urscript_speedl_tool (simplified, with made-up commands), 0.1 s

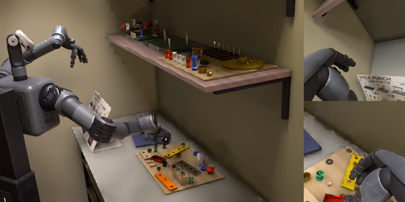R -21 855 1740, -15 96 23, 80 -2 59, 31, tips 17 23 123, 26 71 124, 6 71 124, -13 40 67. L -471 463 2106, 0 100 0, -49 0 -87, 96, tips 17 13 122, 29 -106 123, 6 -107 125, -18 -107 121. Base. Camera 1779, -2 33 94, 100 7 0

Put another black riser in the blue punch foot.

right: speedl(in_tool([-0.184, -0.060, 0.043, 0.00, 0.00, 0.00]), a=5)
right: rq_move(171)
right: set_thumb([0.000, 0.000, 0.000])
right: set_index([0.000, 0.000, 0.000])
right: set_middle([0.000, 0.000, 0.000])
right: set_ring([0.000, 0.000, 0.000])
left: speedl(in_tool([0.000, 0.000, 0.000, 0.00, 0.00, 0.00]), a=5)
left: rq_move(0)
left: set_thumb([0.000, 0.000, 0.000])
left: set_index([0.000, 0.000, 0.000])
left: set_middle([0.000, 0.000, 0.000])
left: set_ring([0.000, 0.000, 0.000])
set_base([0.000, 0.000, 0.00])
